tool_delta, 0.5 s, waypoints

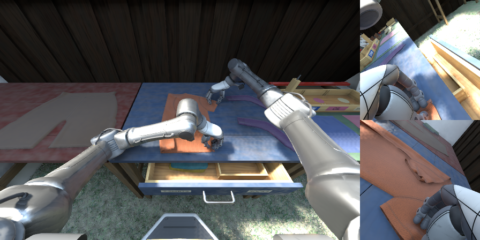R 225 484 647, -1 100 0, -99 -1 11, 28, tips 15 28 134, 25 72 135, 7 71 135, -11 72 131. L 143 487 309, 4 100 0, -100 4 1, 8, tips 17 -42 131, 24 -63 133, 7 -68 134, -11 -67 132. Base. Head 0 45. Camera 1302, 0 71 70, 100 0 0

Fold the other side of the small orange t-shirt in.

R501505503499500500472t505541483i497476492m499486495r500493500 L500506500500500500492t502472487i498517494m499510497r500507500 B500500500 E499500
